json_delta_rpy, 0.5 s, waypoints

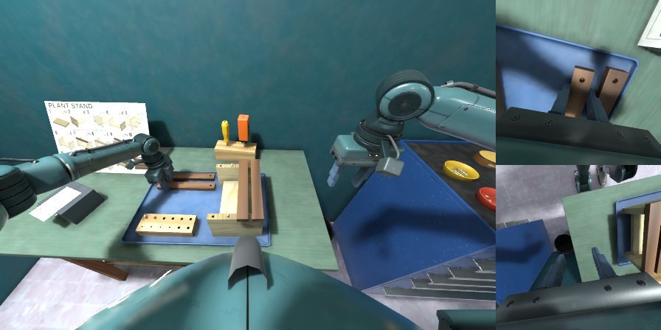R 368 -236 246, 0 1 -100, 1 100 1, 50. L 534 326 21, 0 0 -100, 100 -3 0, 31. Base. Head 0 45. Camera 111 0 559, 71 0 -71, 0 -100 0

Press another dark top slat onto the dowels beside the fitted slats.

{"right": {"position": {"x": 3.7, "y": 11.1, "z": -1.4}, "rotation": {"roll": 12.6, "pitch": -0.4, "yaw": 0.0}}, "left": {"position": {"x": -5.7, "y": -10.1, "z": 66.4}, "rotation": {"roll": -2.1, "pitch": 1.9, "yaw": 2.2}, "grip": 0.00}}
